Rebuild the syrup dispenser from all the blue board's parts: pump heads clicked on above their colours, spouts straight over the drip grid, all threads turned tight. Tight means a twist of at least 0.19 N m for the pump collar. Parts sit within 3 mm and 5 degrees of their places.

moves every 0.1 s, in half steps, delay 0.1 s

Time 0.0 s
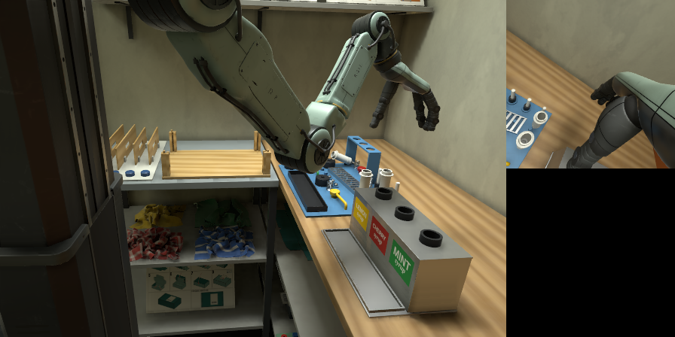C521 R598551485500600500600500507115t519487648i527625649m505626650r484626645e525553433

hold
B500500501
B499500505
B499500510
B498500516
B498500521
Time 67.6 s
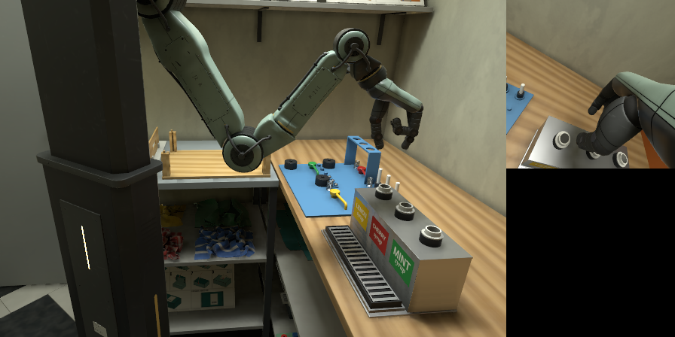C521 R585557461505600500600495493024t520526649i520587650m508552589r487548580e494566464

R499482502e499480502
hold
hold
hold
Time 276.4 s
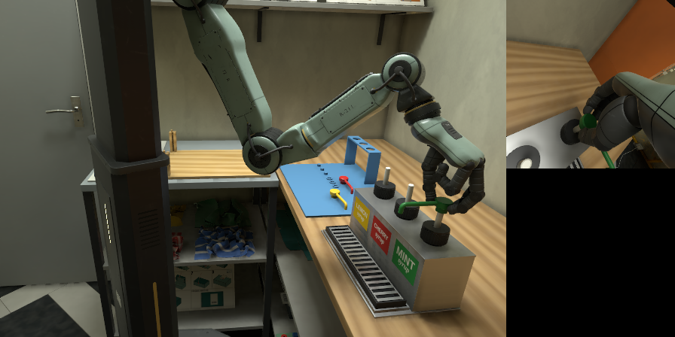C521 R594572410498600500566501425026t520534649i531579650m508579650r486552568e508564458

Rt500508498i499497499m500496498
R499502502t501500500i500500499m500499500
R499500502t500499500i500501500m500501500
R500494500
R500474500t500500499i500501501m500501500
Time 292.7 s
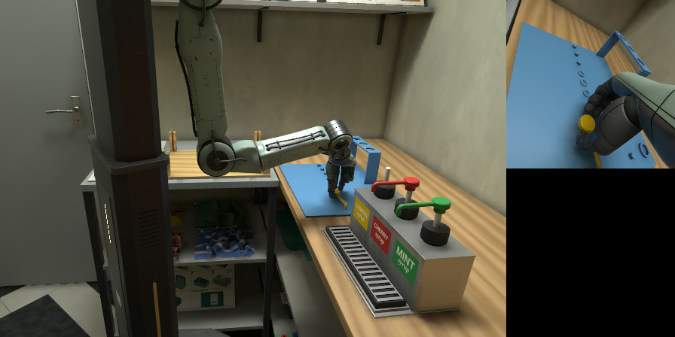C521 R570620523502600504549495587043t520525649i530587650m508587650r487548580e474574477

hold
hold
hold
Rt500504500i500496500m500496500
Rt500506500i500494500m500495500
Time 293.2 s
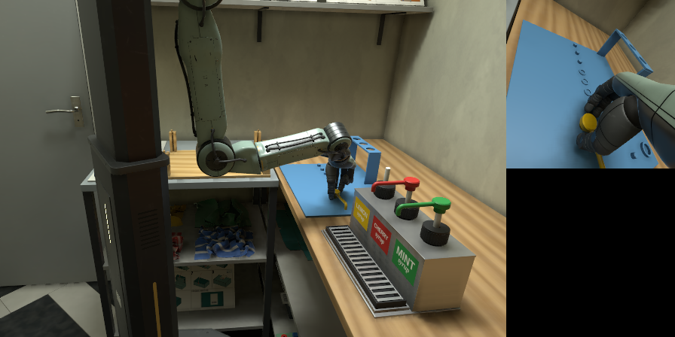C521 R570621523503600504549495587043t520525649i530587650m508587650r487548580e474574477

Ri500494500m500495500
Rt500505500i500494500m500495500
Rt500505500i500494500m500495500
Rt500505500i500494500m500495500
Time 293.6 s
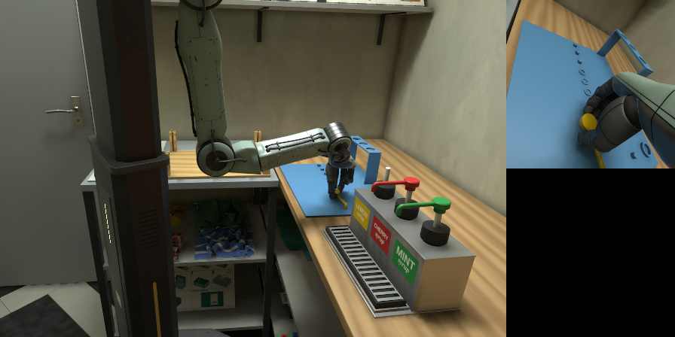C521 R570621523503600504549495587030t520532649i530580650m508581650r487548580e474574477

Rt500503499i500498499m500498499
Rt500511497i499495498m500496498r500500498
Rt501518494i499492497m500493496r500500496
Rt502520494i499491497m500492497
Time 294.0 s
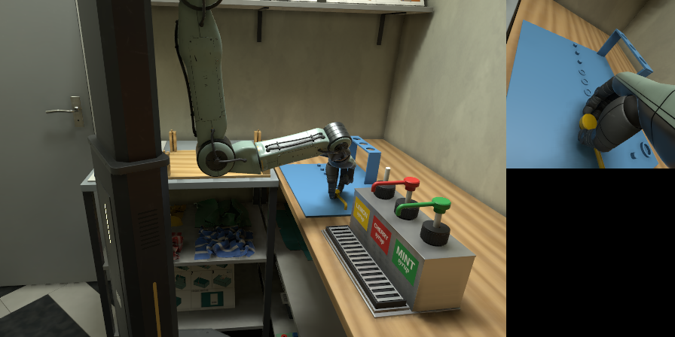C521 R570621523503600504549495587027t520533649i530578650m508580650r487548579e474574477

R500492500i499490498m499491497r500500496
R500476500i499490497r500500497
R502458491500504500500r500500497
R505442478500514500500m500491497r500501497
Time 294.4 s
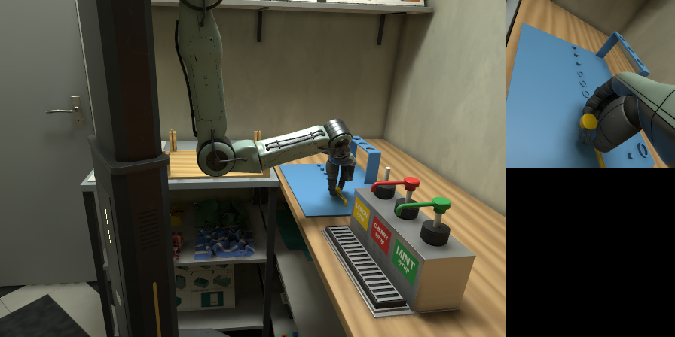C521 R570617523503600504549495587025t520534648i531578650m508579649r487548574e474574477

R509432461500528500500
R514426442499544502500r500501497
R517426429499556502500
R519428420500564500500r500501497
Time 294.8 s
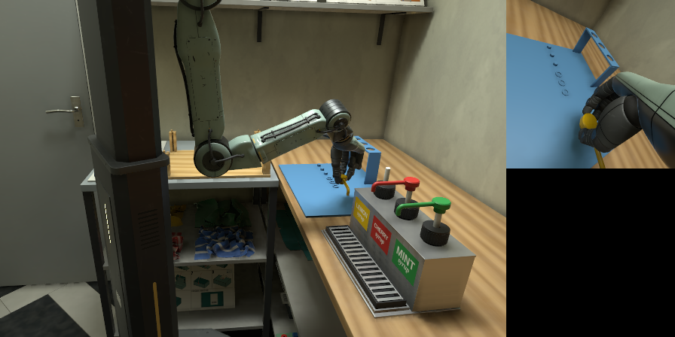C521 R573602513503600504570495571025t520534648i531578650m508579649r487550570e473574476

R519430420500568500500
R520430418499572502500
R522432417499576502500r500501499
R523434415497576500500
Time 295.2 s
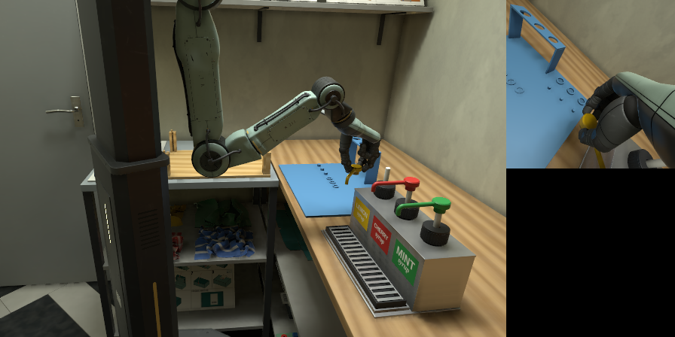C521 R577586495505600503597495526025t520534648i531578650m508579649r486550568e472575476

R521436414497572500500
R523436412497570500500
R522440417496562502500
R519446423496552502500
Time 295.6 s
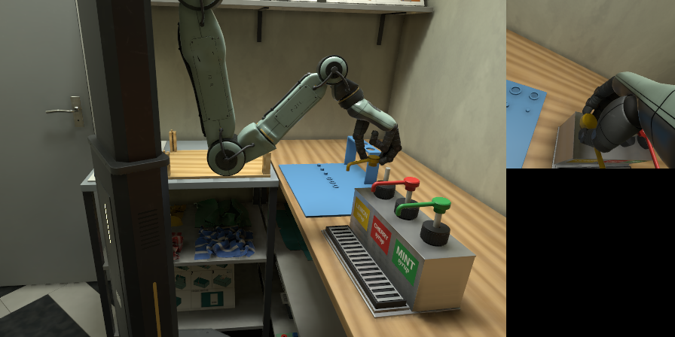C521 R582572476505600500596495472025t520534648i531578650m508579649r486551568e482574476

R518458434497540500500
R513472449499526502500
R507484469499514502500
R503492487497506500500
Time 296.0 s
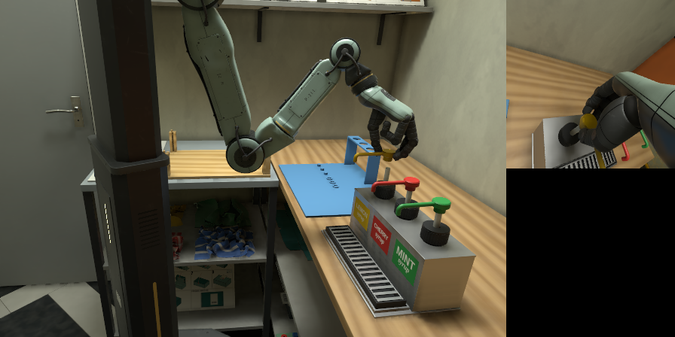C521 R584565463504600499586496449025t520534648i531578650m508579649r486551568e494571476

hold
hold
hold
R503516500499500502500t503527491i498486496m500487495
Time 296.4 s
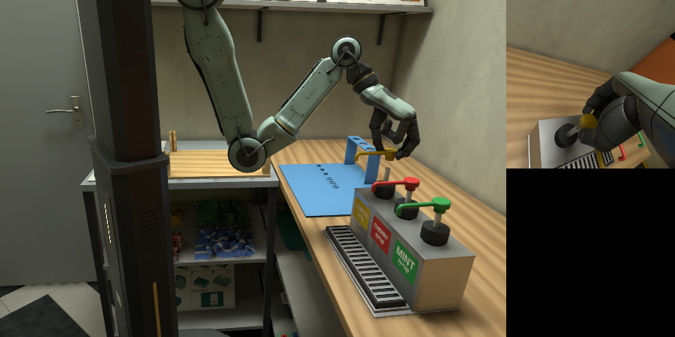C521 R585563462504600498585495447025t520534648i531578650m508579649r486551568e496571476

R504530501t503531489i497484495m499485494
R503526503t503532489i497483495
R500516503m499485494
R502514501
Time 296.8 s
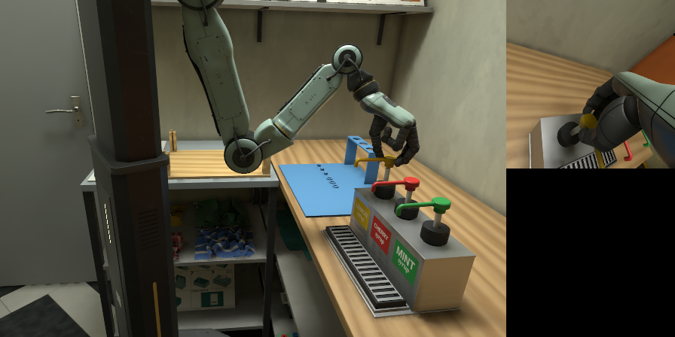C521 R585568462503600497585496447024t520534648i531578650m507579649r486551568e493571476

R500514500
R500516500499500502500
R503520500
R503524500500500503500
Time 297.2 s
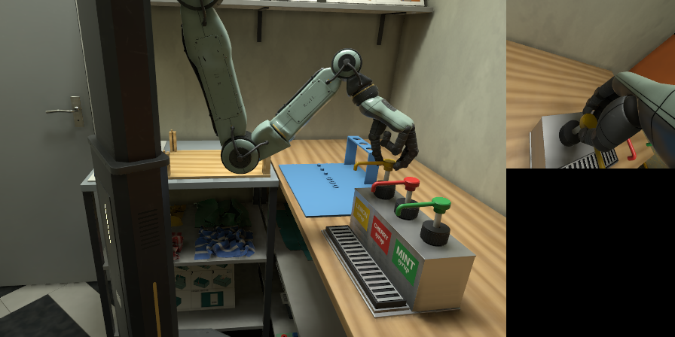C521 R586571462503600496585495447024t520534648i531577650m508578649r486551568e491572476

R502528501
hold
R501518498
hold
hold
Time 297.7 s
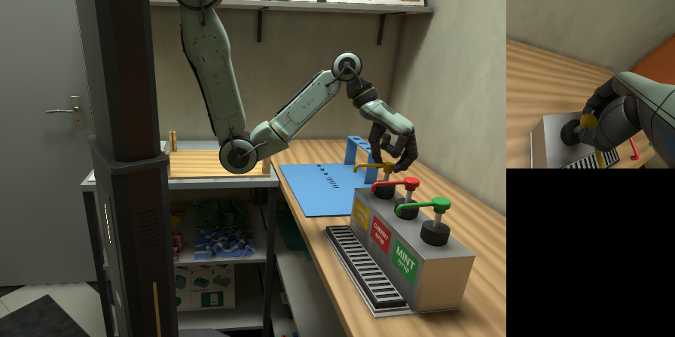C521 R586572462503600497585496447024t520534648i531577650m508578649r486551568e491572476

R501508498t503529490i498485496m500487496
R501500498t502525492i499488496m500489496
R503494500t502522494i499489497m500490497
R500492500t501520494i498490497m500491497
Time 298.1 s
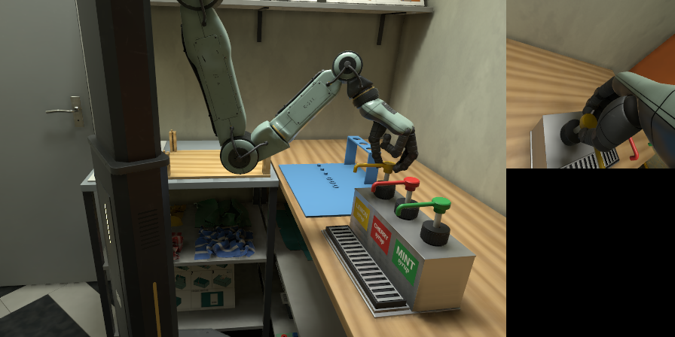C521 R586572462502600497585496447025t520534648i531577650m508579649r486551568e491572476

R500492500t501518495i498491497m500492497
Rt501517495
Rt501516496i499492498
Rm500493497
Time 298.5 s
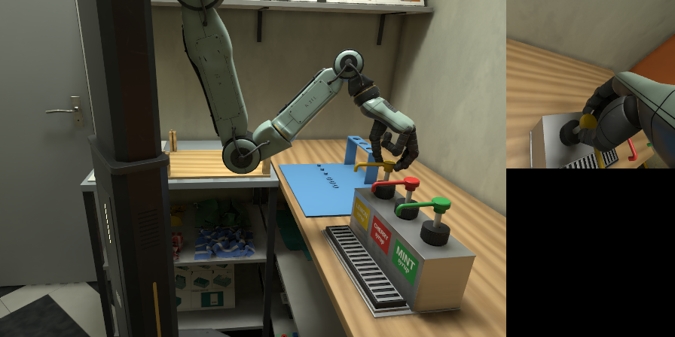C521 R586571462502600497585497447026t520533649i531578650m508579650r486551568e492572476

Rt501515496
R500500500499500502500i499493498
hold
R502502501499498504500
R503504500501498506500
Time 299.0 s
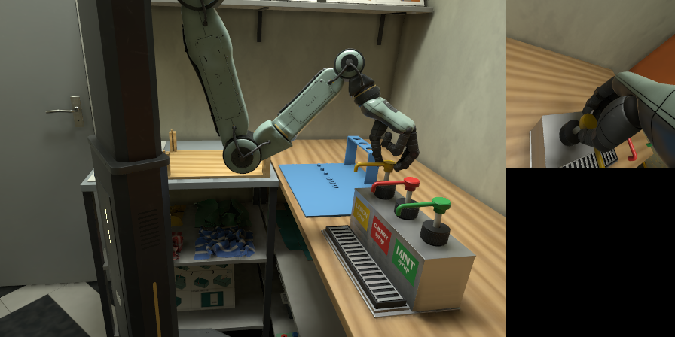C521 R586571462501600496585497447026t520533649i531578650m508579649r486551568e492571476

hold
hold
hold
R500502500t501507498i499497499m500497499
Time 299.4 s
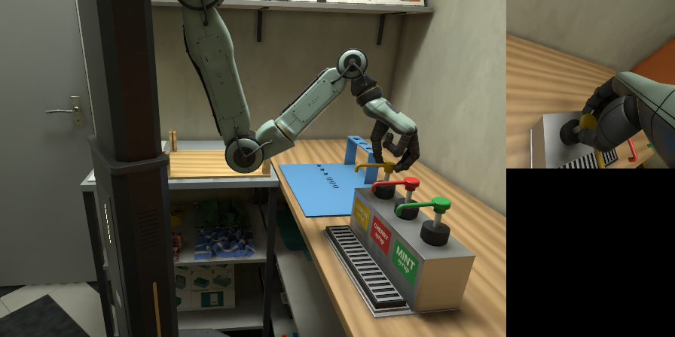C521 R586572462499600497585499448026t520533649i531578650m508579649r486551568e494571476

Rt500499500i500499500m500499500
Ri500501500m500501500
R500496500
R500474500t500500499i500502500m500502500
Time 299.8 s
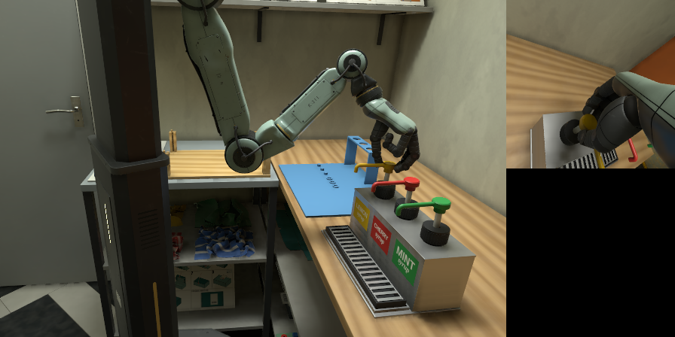C521 R586572462499600497585499448029t520531649i531578650m508580650r486551568e494571476

R496450499498502499500t500499500
R482432493493514489500t500495500i500505500m500505500r500500501
R466424488488526480500t500492500i500509500m500508500r500498506
R456426485482536475500t500491500i500510500m500510500r500499506
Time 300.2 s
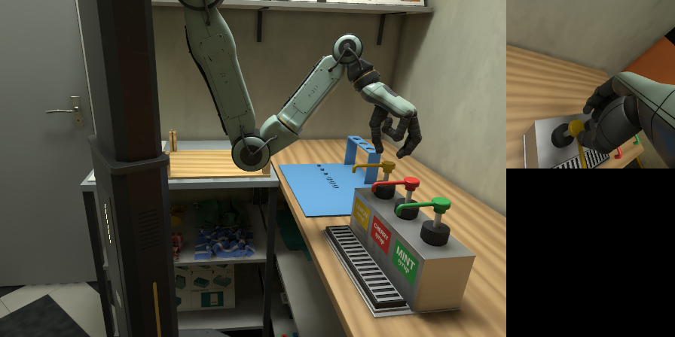C521 R584560461505600493581492442035t520529649i531582650m508583650r486551568e498570476

R453430485477540474500t500494500m500506500r500499506
R454432483475540474500r500499506
R457436483474540478500r500499506
R461444484477532484500r500499504
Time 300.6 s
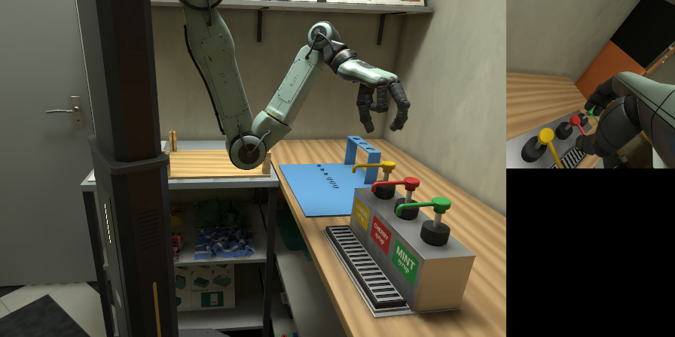C521 R574544456520594473556467425050t519522649i531590650m508591650r487549576e495571481

R470458489482522490500
R481474492490512497500
R494490495496506499500r500500501
R500498497
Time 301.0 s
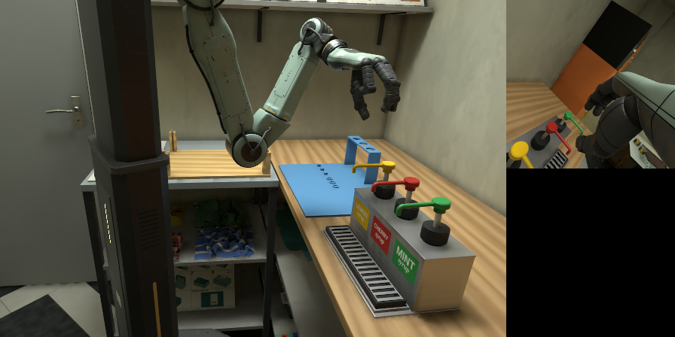C521 R569536453522589461542455421050t520521649i531590650m508591650r487549579e495570484

hold
hold
R498522506507498501500t500503500i500497500m500497500
R498546512516496500500t500505500i499497500m500498500r500500499
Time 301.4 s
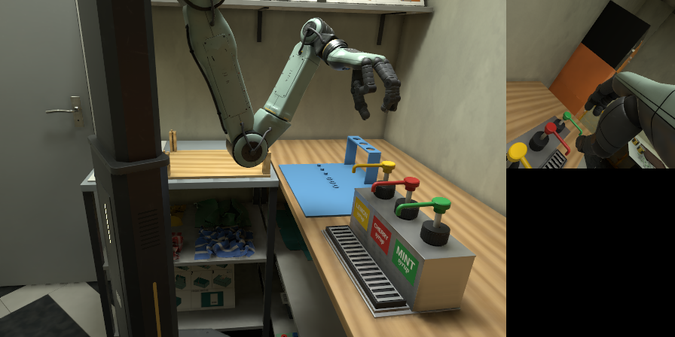C521 R569536453521589461542455421050t520521649i531590650m508591650r487549580e495570484

R498556509524494499500t500501500i500498500m500499500r500499500
R498558509531494500500t500503500i500498500m500499500r500500499
R498558509534494499500t499500500i500499500r500500501
R498558509534496499500t500501500i499500500
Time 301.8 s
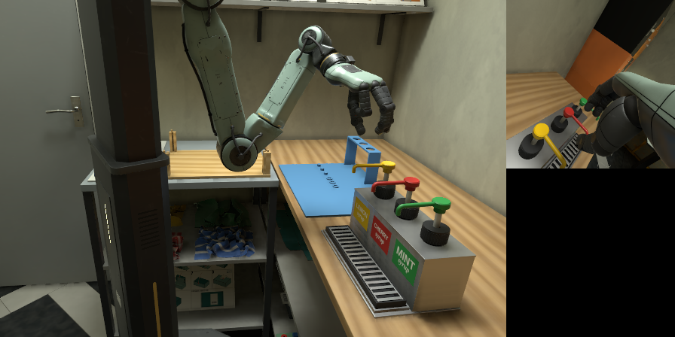C521 R569549456523595480546471416044t520524649i531587650m508589650r487548579e488572481

R498556509531496500500i500501500
R497552510527498499500
R498544509520498498500r500500499
R499534507514498499500
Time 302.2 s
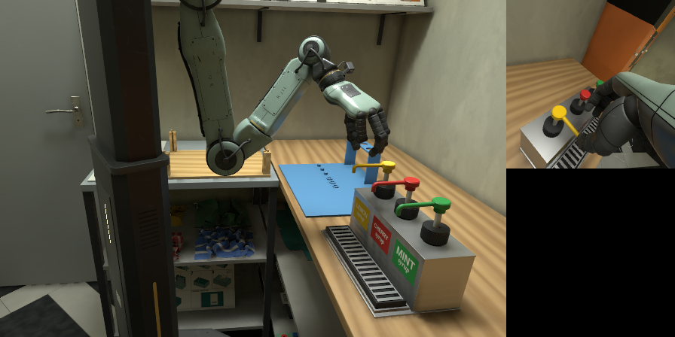C521 R568561460523597502547491412044t519525649i531588650m508588650r487548580e481574477

R499520504508500499500
hold
hold
hold
R510512490
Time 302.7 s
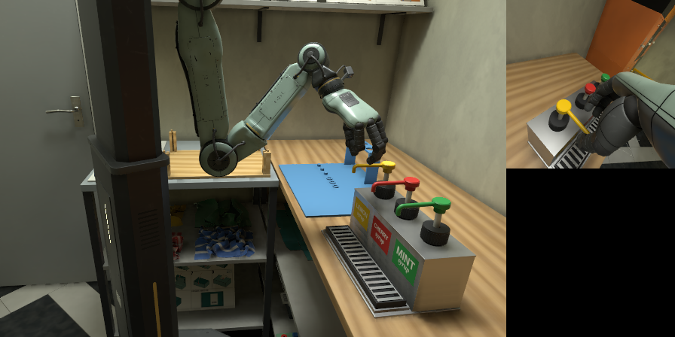C521 R568565461524597507548495412044t519525649i531588650m508588650r487548579e477574476

R520524482
R518526484
R510522490
R504514495
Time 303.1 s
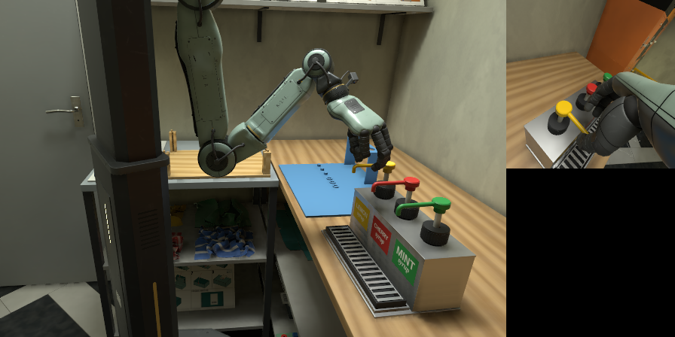C521 R571569458524597508548495412044t519525649i531588650m508588650r487548579e476574476

R501506496
R499502494
R499502494
R502500494
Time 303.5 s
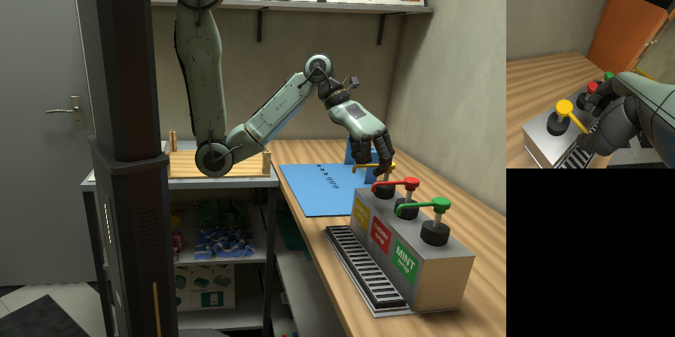C521 R572571457524597507548495412044t519525649i531588650m508588650r487548579e474574476

R502500494
R501500496
R501500496
hold
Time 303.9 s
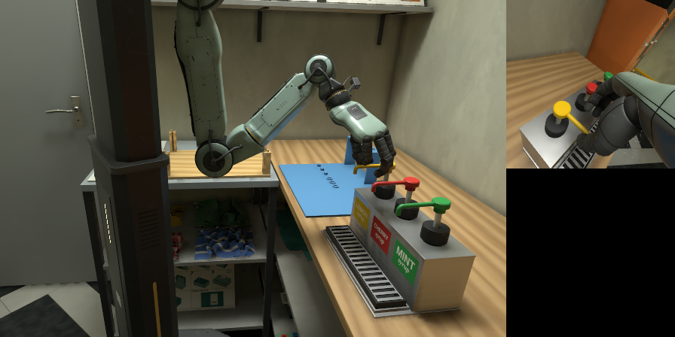C521 R572571456524597507548495412044t519525649i531588650m508588650r487548579e475574476

R499498502
hold
R500500503
hold
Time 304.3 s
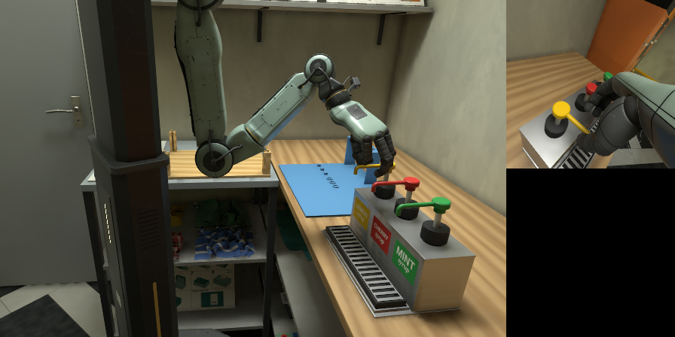C521 R572571455524597507548495412044t519525649i531588650m508588650r487548579e475574476

R500500500
R497500500
R481498510
R465496518
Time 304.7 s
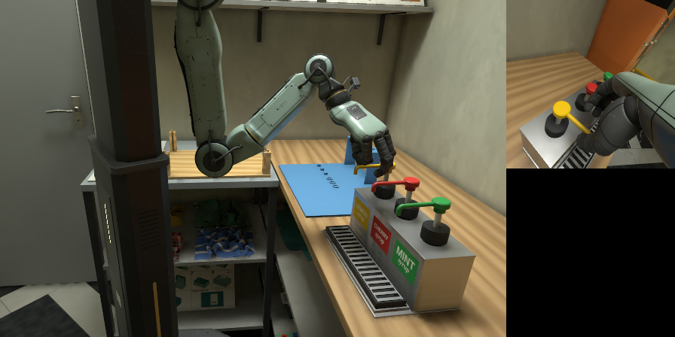C521 R572571456524597507548495412044t519525649i531588650m508588650r487548579e474574476

R461498520
R465500518
R480506512
R495512503
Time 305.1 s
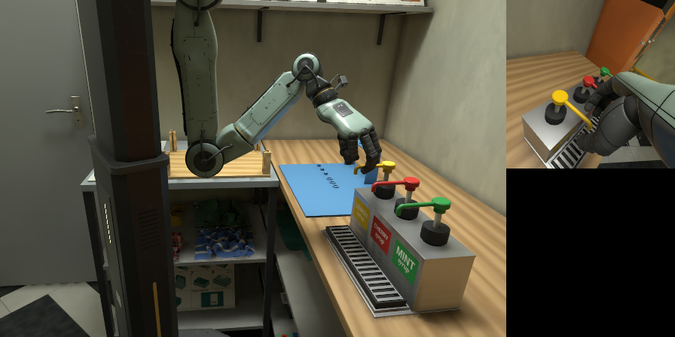C521 R564571460524597507548494412044t519525649i531588650m508588650r487548579e467575476

R500510503
R501504506
R500500503
R500500497
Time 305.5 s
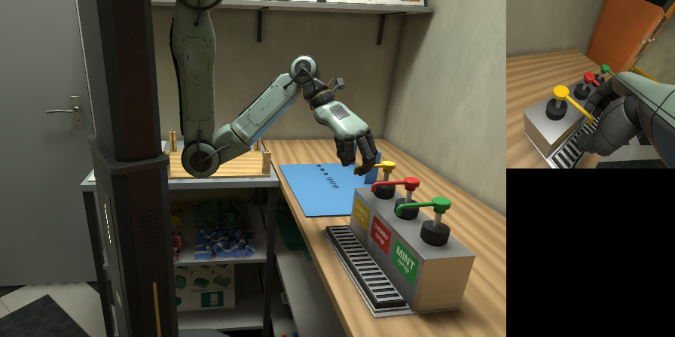C521 R563573461524597507548495412044t519525649i531588650m508588650r487548579e465575475

hold
hold
hold
R500496500
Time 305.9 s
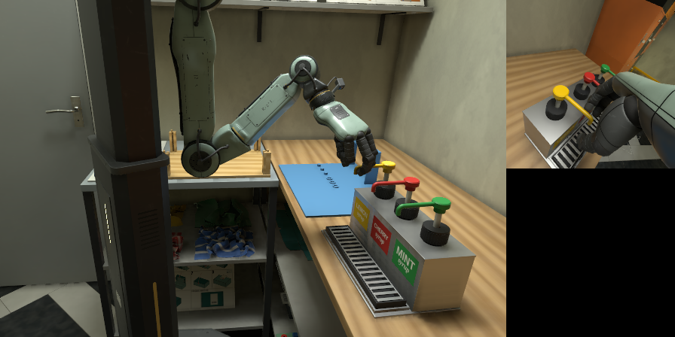C521 R563573460524597507548495412044t519525649i531588650m508588650r487548579e465575475

R501494498
R500498500
R499504502
R499504504
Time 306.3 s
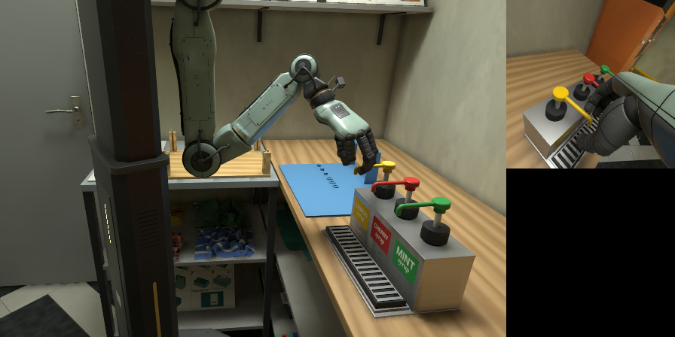C521 R563572460524597507548495412044t519525649i531588650m508588650r487548579e466575476

R498502506
R500500503
R501500498
hold
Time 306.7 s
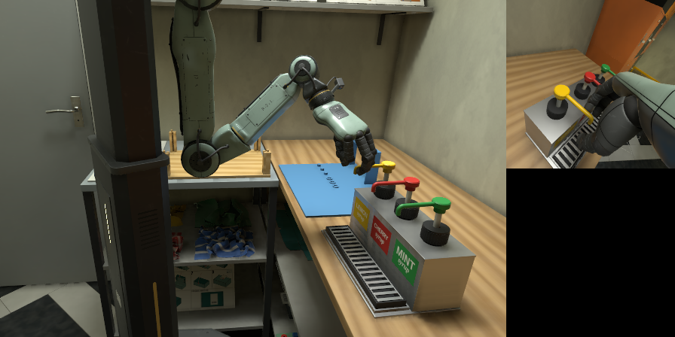C521 R563573461524597507548495412044t519525649i531588650m508588650r487548579e465575475

hold
hold
R500478500
R501458496499500502500
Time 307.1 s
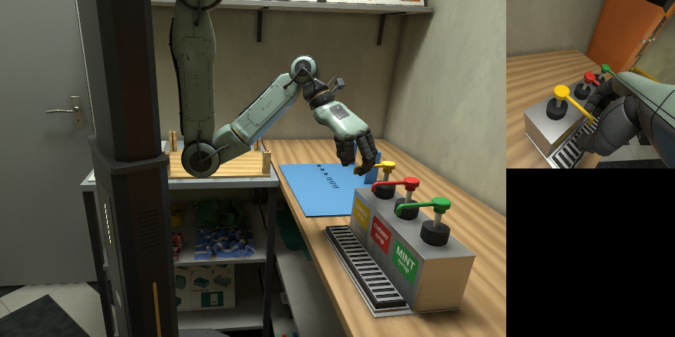C521 R563572461524597507548495412044t519525649i531588650m508588650r487548579e465575475

R512460473496498507500
R522472448494496511500
R528486428492494516500
R531494422488494521500
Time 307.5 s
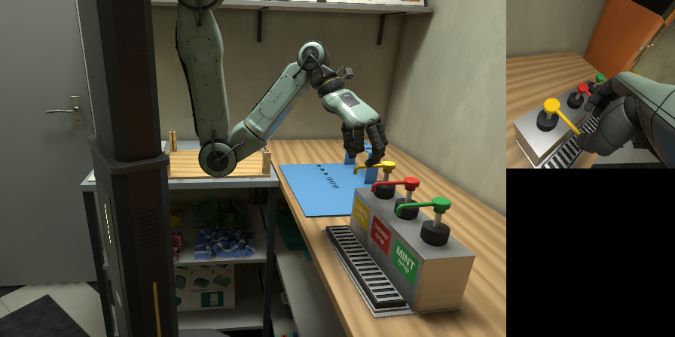C521 R566565453518598505550495414044t519525649i531588650m508588650r487548579e477574476

R528500428488494518500
R522502438489494514500
R516502451491496511500
R512502466495498506500
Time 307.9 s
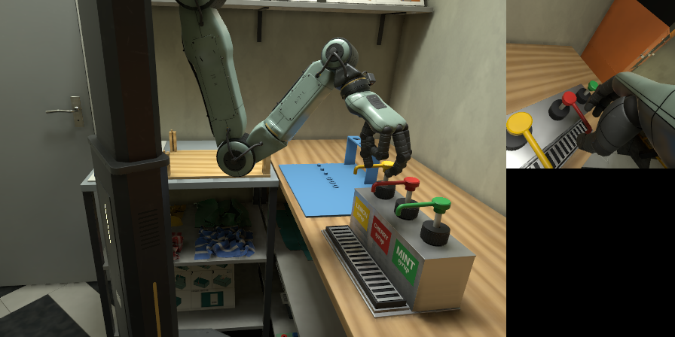C521 R571565437505600498555496416044t519525649i531588650m508588650r487548579e490572472

R508502484496500502500
hold
R499500502
hold
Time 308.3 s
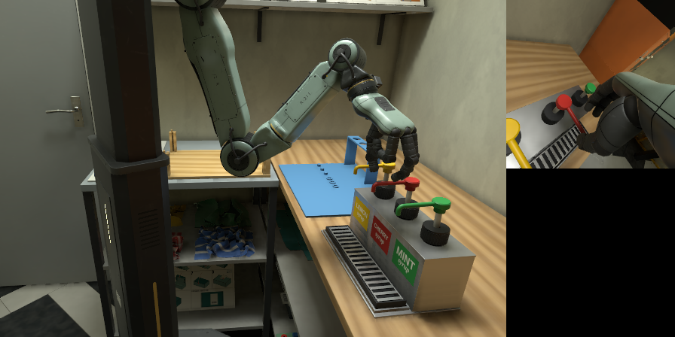C521 R573565434502600496555495417044t519525649i531588650m508588650r487548579e493571471

hold
hold
R515514491
R525528485
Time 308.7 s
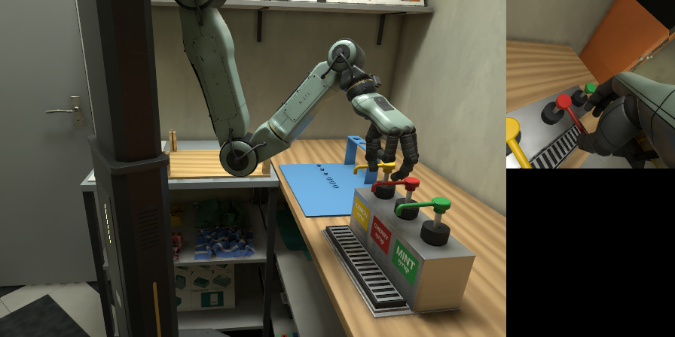C521 R573565433503600495555495417044t519525649i531588650m508588650r487548579e492571471

R520530488
R511524493501500498500
R504512495
R501504496
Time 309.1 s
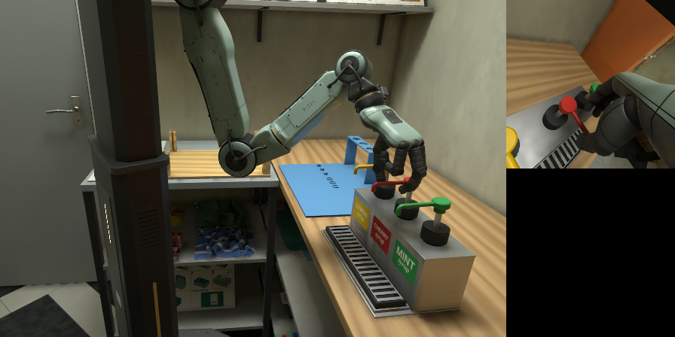C521 R577571431503600496555495417044t519525649i531588650m508588650r487548579e491572470

R501502493
hold
hold
hold
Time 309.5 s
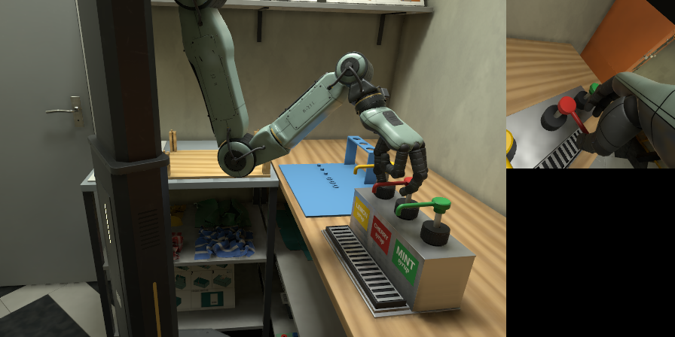C521 R577572430503600496555495417044t519525649i531588650m508588650r487548579e491572470

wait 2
R500476500
R499456494
R501462464
R499478432
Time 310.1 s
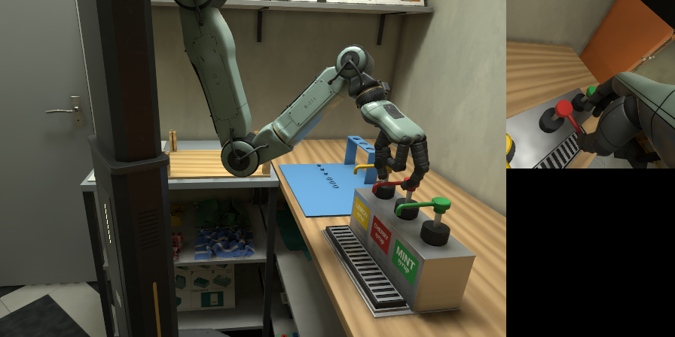C521 R577567430503600496555495417044t519525649i531588650m508588650r487548579e494571469

R496494419
R497504425
R498506442
R499506460
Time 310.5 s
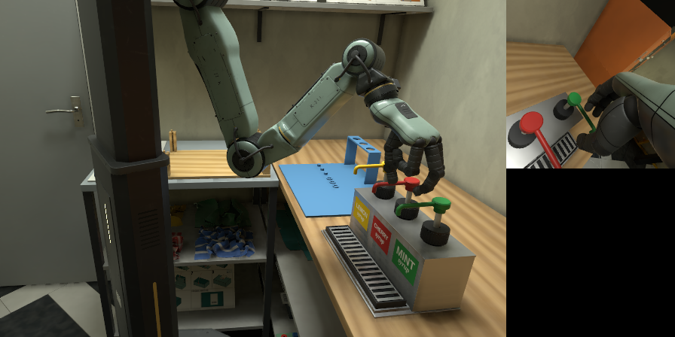C521 R576565414503600497555496417044t519525649i531588650m508588650r487548579e498569462

R499504479
hold
hold
hold
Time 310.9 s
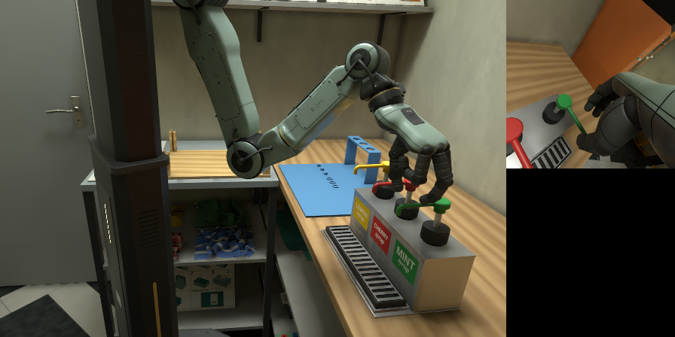C521 R576565408503600496555495417044t519525649i531588650m508588650r487548579e498569460

R511512493
R521524486
R521526486
R512520492497500500500
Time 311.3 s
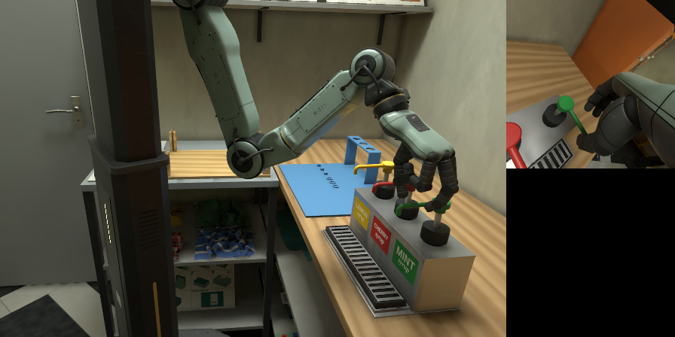C521 R579568407503600496555495417044t519525649i531588650m508588650r487548579e498568460

R504514495
R501508498
R500502497
R501500496
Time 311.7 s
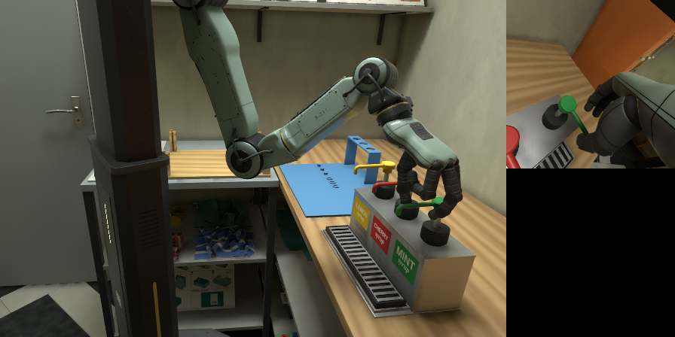C521 R580571405503600495555494417044t519525649i531588650m508588650r487548579e498569460

R502500494
R501500493
R498500499
hold
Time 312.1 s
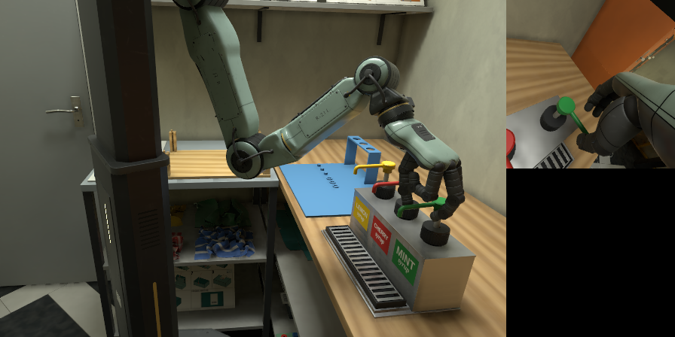C521 R581572404503600495555494417044t519525649i531588650m508588650r487548579e498569460

R499500504
hold
R500500500
hold
R497498500
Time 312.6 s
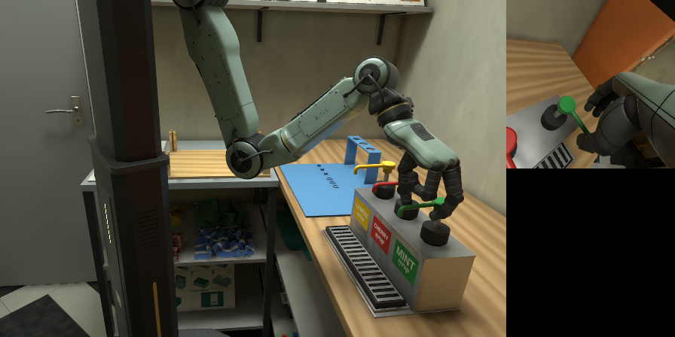C521 R581572404503600495555494417044t519525649i531588650m508588650r487548579e498569460

R481496508
R462496515
R455494517
R459494515
